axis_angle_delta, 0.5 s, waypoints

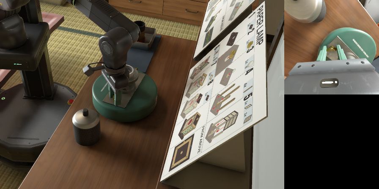R 485 510 82, 0 0 -100, -87 -49 0, 33. Camera 1293 582 849, -74 2 -68, -2 100 5

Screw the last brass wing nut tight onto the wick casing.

position: 0.0 0.0 0.1; rotation: 0.00 0.00 -1.00 62.0; gripper: 2.4
